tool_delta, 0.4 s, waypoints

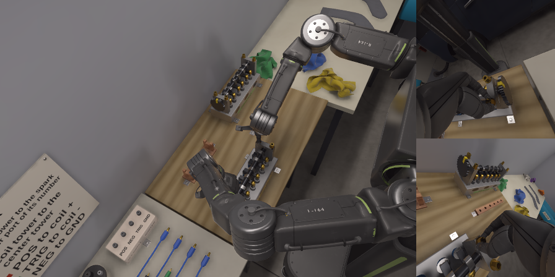R 94 950 615, -4 98 -20, 18 20 96, 3, tips 13 28 104, 14 48 105, 6 37 53, -8 36 47, -18 35 43. L -37 950 395, -20 98 2, -97 -21 12, 2, tips 13 -28 104, 14 -49 105, 6 -38 53, -8 -35 48, -18 -34 43. Base. Camera 1108, -8 83 55, 99 10 0

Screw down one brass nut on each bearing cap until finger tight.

R501500497500496478503t500497500i500502500m500500500r500500500l500500500 L499500498500504479503t500503500i500497500m500500500r500501500l500500501
